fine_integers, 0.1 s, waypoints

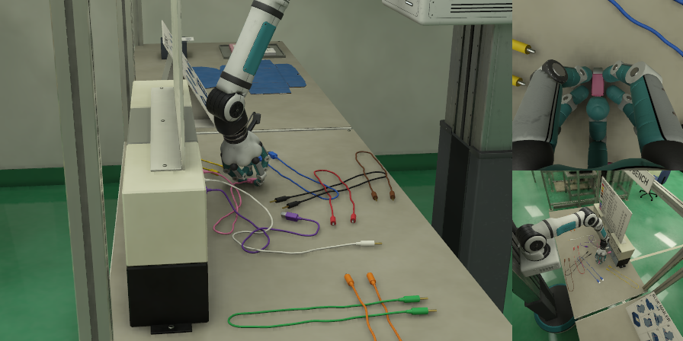R 534 97 17, -28 -38 -88, -6 92 -38, 28, tips 0 -25 147, 23 -8 147, 12 15 146, 13 -17 93, -18 -7 146. Base. Camera 747 1906 716, -12 -93 -35, -99 12 0
53436,9680,1659,56,-27986,5641,2753,0,-2469,14683,2287,-768,14665,1236,1484,14619,1268,-1711,9348,-1840,-716,14593,0,0,0

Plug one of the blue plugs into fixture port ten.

53272,9627,1148,65,-27987,5644,3098,0,-2464,14684,2278,-769,14669,966,2311,14838,1250,-1734,9368,-2356,-146,14879,14,56,0
